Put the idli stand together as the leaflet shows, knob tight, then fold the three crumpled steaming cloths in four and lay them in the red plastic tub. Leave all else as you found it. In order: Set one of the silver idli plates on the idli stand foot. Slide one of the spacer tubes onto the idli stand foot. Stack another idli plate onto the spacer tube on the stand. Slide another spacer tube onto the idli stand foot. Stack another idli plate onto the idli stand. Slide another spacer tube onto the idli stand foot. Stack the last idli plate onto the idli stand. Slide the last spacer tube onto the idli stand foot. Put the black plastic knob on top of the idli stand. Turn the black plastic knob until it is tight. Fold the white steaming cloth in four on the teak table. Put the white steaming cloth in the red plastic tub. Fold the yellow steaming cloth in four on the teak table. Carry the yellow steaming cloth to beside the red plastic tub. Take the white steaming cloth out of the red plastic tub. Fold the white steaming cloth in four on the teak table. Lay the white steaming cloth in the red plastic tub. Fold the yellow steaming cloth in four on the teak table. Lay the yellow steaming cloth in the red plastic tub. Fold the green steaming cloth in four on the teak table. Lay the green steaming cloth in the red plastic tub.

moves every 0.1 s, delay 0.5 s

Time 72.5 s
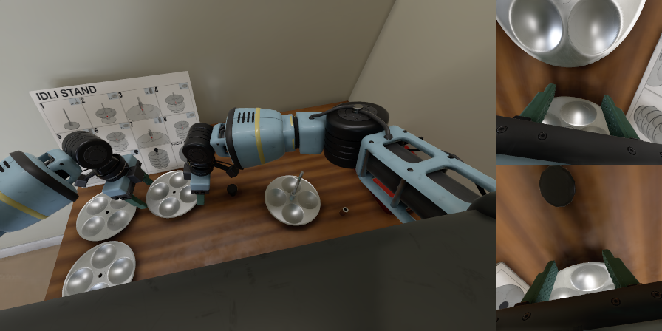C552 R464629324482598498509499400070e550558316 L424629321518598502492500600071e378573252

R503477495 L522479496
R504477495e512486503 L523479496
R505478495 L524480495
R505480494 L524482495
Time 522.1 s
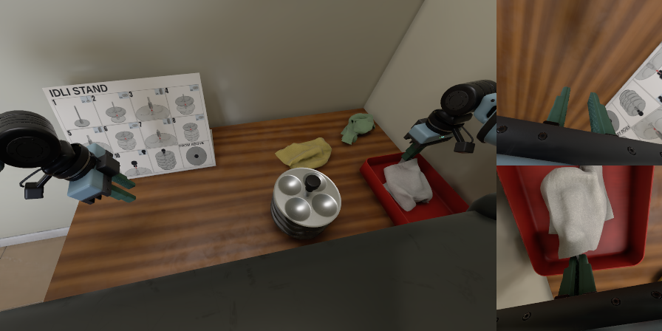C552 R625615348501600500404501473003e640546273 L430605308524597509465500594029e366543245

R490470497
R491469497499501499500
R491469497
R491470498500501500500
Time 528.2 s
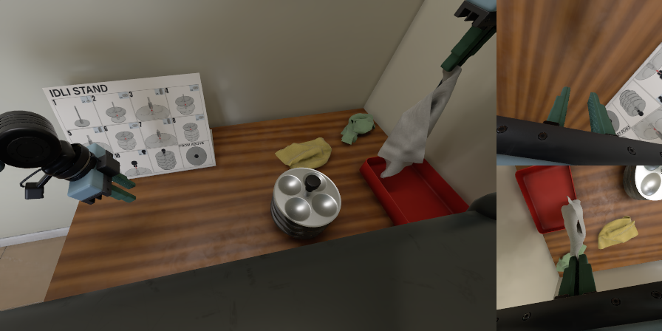C552 R597543349499600509402501480003e632525285 L430605308524597509465500594029e366543245

R464495512e482490515
R462496513500500501500
R462497512500500502500
R462499511
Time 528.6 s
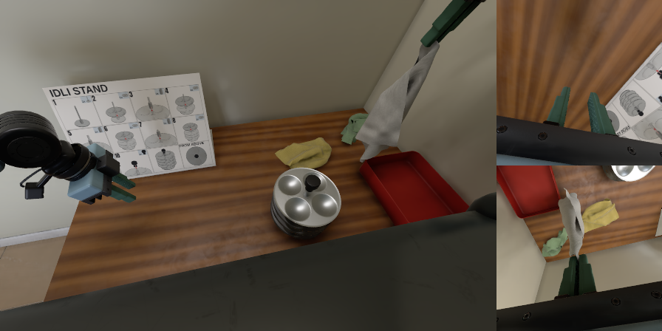C552 R583536355491597522402495480003e628523290 L430605308524597509465500594029e366543245

R461497509500500501500
R461497506500499501500
R461498504500500502500e478493513
R463499499500500502500e480494511
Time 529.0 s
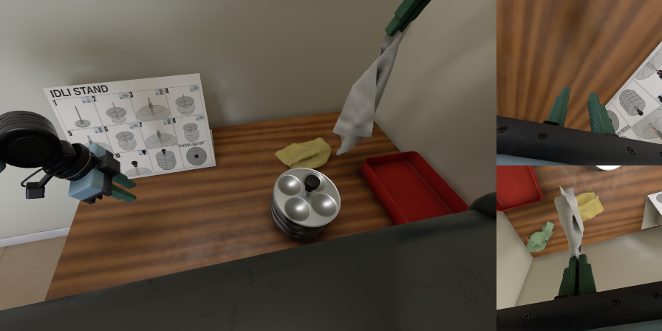C552 R566535360488597522402493480003e619519298 L430605308524597509465500594029e366543246

R466499495e482495509
R467501491499499501500e483495508
R467502489498499501500e483496508
R467505488497500501500e482497508
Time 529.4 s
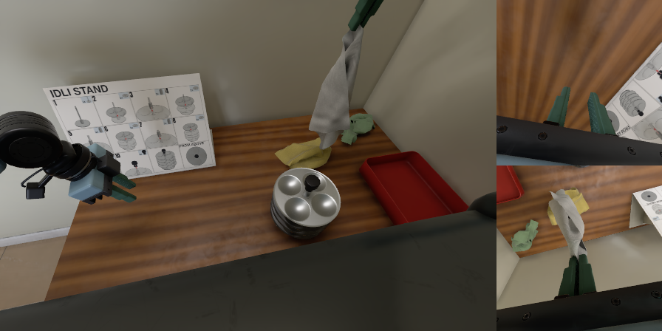C552 R549534363486597522403491480003e608516305 L430605308524597509465500594029e366543245

R466506487497500501500
R466506486497500501500
R466509486497500500500
R466510486497499500500
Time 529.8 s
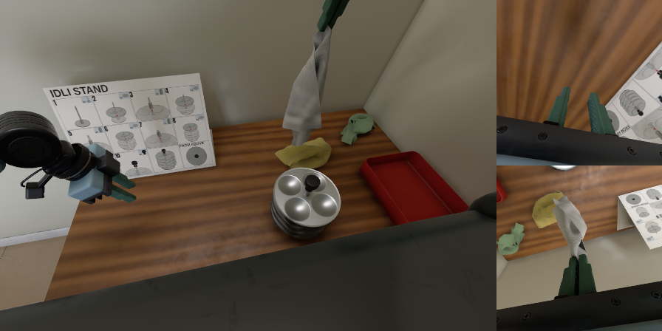C552 R534534359485597520403489479003e600514308 L430605308524597509465500594029e366543245

R465511485497499501500
R468511486498500501500e481499505
R473510488498500501500
R479507490
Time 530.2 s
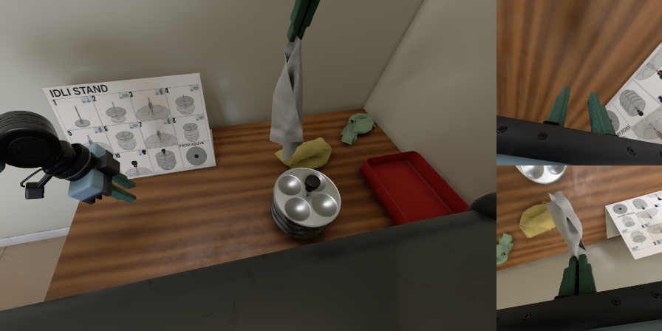C552 R519537353485598516403488480003e591514312 L430605308524597509465500594029e366543245

R484506493499500500500
R491503496
hold
hold
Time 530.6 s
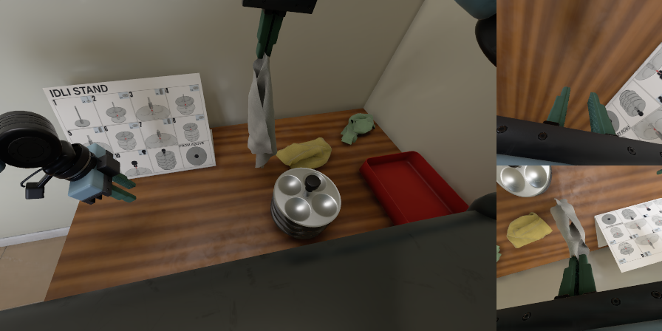C552 R505542347484598512403486480003e582514314 L430605308524597509465500594029e366543245

hold
hold
B500501500
B499504500
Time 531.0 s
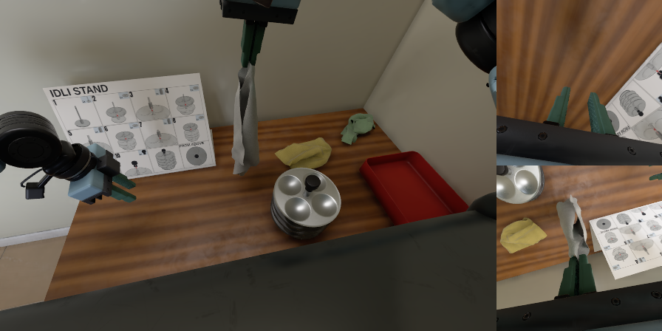C552 R501544345484598511403486480003e579514315 L430605308524597509465500594029e366543245

B498509500
B498514500
B497520500
B496524500
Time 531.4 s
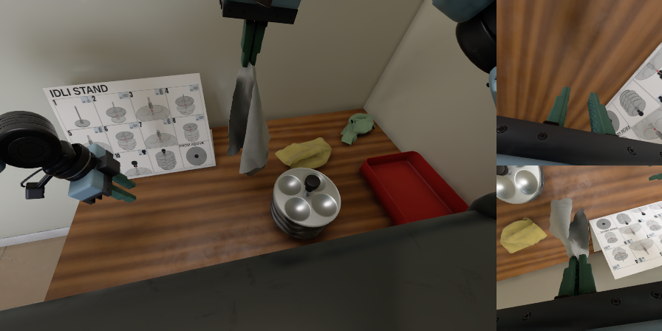C552 R501544345484598511403486480003e579514315 L430605308524597509465500594029e366543245

B495528500
B495531500
B495533500
B494534500
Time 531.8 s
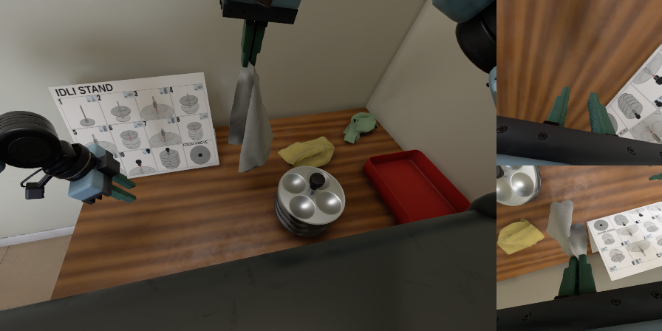C552 R500544345483598511403486480003e579515315 L430605308524597509465500594029e366543245

B494535500
B494536500
B494535500
B495533500
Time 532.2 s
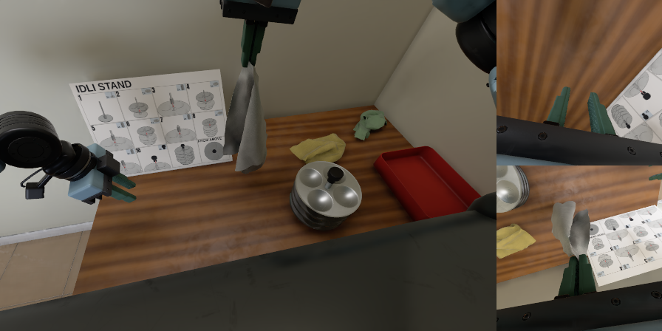C552 R501544345484598511403486480003e579515315 L430605308524597509465500594029e366543245

B495531500
B495527500
B496523500
B497519500
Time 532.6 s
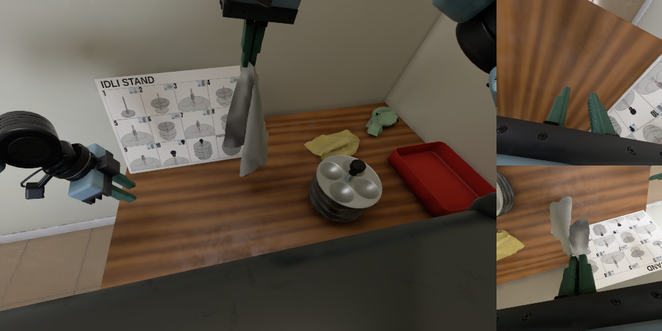C552 R501544345484598511403486480003e579515315 L430605308524597509465500594029e366543245

B498515500
B498510500
hold
hold
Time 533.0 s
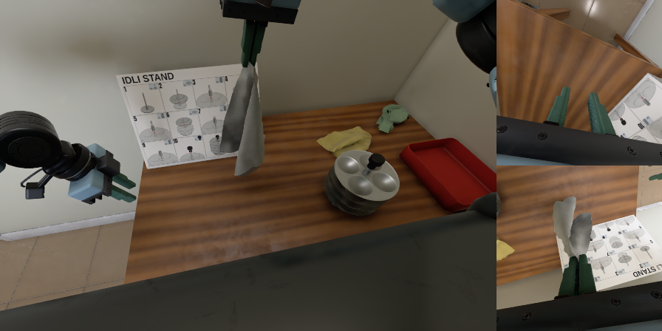C552 R501544345484598511403486480003e580515315 L430605308524597509465500594029e367543246

hold
hold
hold
hold
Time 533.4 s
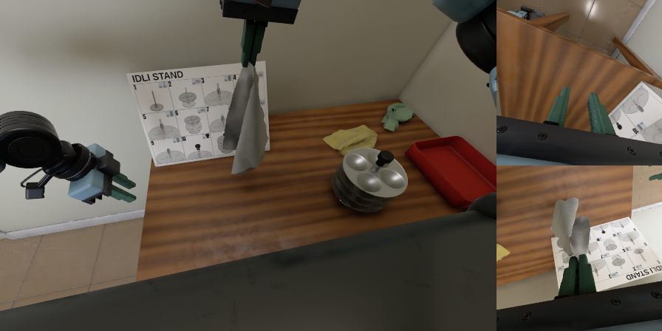C552 R501544345484598511403486480003e580514315 L430605308524597509465500594029e367543246

hold
hold
hold
hold
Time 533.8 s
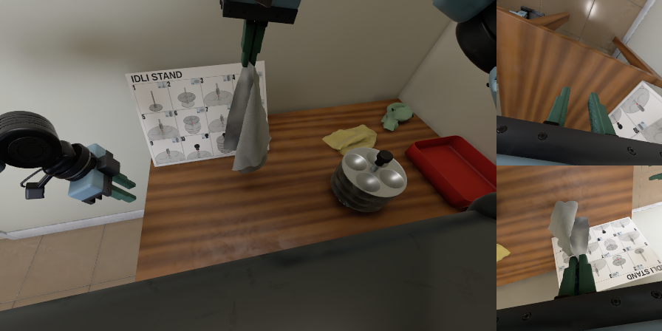C552 R501544345484598511403486480003e579515315 L430605308524597509465500594029e366543245

hold
hold
hold
hold
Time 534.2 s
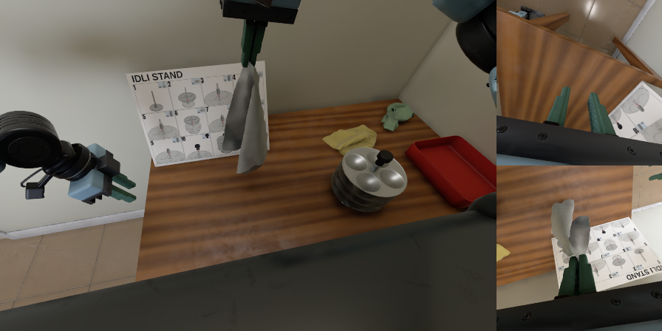C552 R501544345484598511403486480003e579514315 L430605308524597509465500594029e366543245

hold
hold
hold
hold
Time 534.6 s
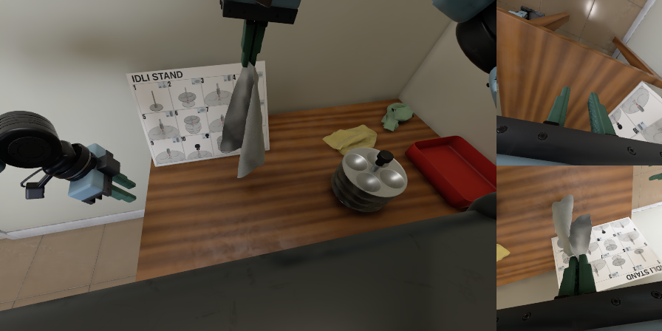C552 R501544345484598511403486480003e579514315 L430605308524597509465500594029e366543245

hold
hold
hold
hold
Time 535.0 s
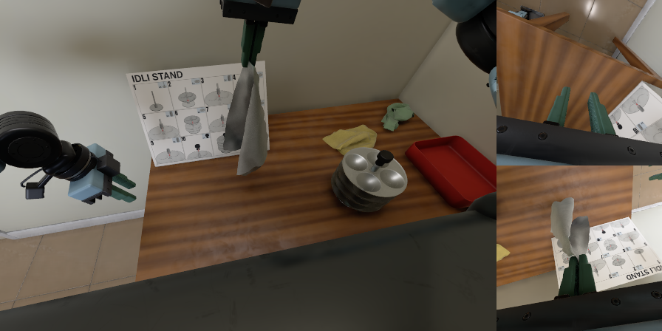C552 R501544345484598511403486480003e579514315 L430605308524597509465500594029e366543245

hold
hold
hold
hold
